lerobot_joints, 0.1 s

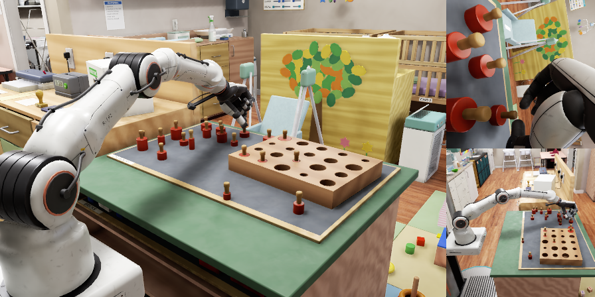R joints -19 62 43 -38 31 -16, 954 236 58, 40 -42 -82, 78 62 7, 10, tips 24 44 155, 25 89 156, 9 62 105, -14 57 94, -30 55 85. Torso joints 446. Base. Camera -171 -627 494, 70 62 -35, 65 -76 -3
{"j1.pos": -19.4, "j2.pos": 62.0, "j3.pos": 43.3, "j4.pos": -38.3, "j5.pos": 30.7, "j6.pos": -16.2, "grip.pos": 8, "thumb_x.pos": 24.2, "thumb_y.pos": 44.1, "thumb_z.pos": 154.8, "index_x.pos": 24.7, "index_y.pos": 89.5, "index_z.pos": 156.5, "middle_x.pos": 9.1, "middle_y.pos": 61.9, "middle_z.pos": 105.0, "ring_x.pos": -14.0, "ring_y.pos": 57.5, "ring_z.pos": 93.5, "little_x.pos": -30.4, "little_y.pos": 55.3, "little_z.pos": 84.8, "t1.pos": 446.2, "forward.pos": 0.0, "left.pos": 0.0, "turn_left.pos": 0.0}

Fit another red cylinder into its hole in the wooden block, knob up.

{"j1.pos": -19.5, "j2.pos": 62.6, "j3.pos": 43.9, "j4.pos": -39.2, "j5.pos": 29.6, "j6.pos": -14.5, "grip.pos": 5, "thumb_x.pos": 24.2, "thumb_y.pos": 45.5, "thumb_z.pos": 154.8, "index_x.pos": 24.7, "index_y.pos": 84.4, "index_z.pos": 156.5, "middle_x.pos": 9.0, "middle_y.pos": 62.1, "middle_z.pos": 104.6, "ring_x.pos": -14.1, "ring_y.pos": 57.5, "ring_z.pos": 93.8, "little_x.pos": -30.0, "little_y.pos": 55.3, "little_z.pos": 84.7, "t1.pos": 446.3, "forward.pos": -0.1, "left.pos": 0.1, "turn_left.pos": 0.0}
